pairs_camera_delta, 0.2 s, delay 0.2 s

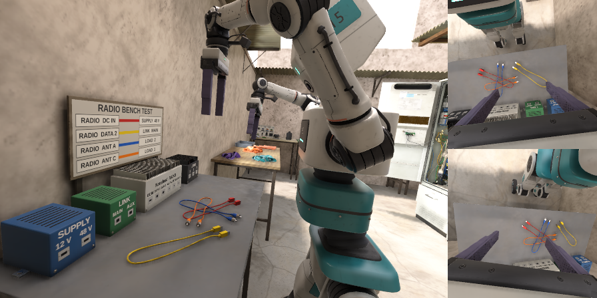R 137 -72 1094, -17 98 -11, -27 -15 -95, 128. L -32 -114 674, -8 99 15, -24 12 -96, 128. Base. Camera 397, 8 -99 -14

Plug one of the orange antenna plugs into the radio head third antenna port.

R: position x=+2 y=+45 z=+7 rotation rx=-13.4 ry=-4.6 rz=+4.5 | L: position x=+0 y=+0 z=+0 rotation rx=-0.1 ry=+0.0 rz=+0.0 | base forward=+0 left=+0 turn_left=+0.0
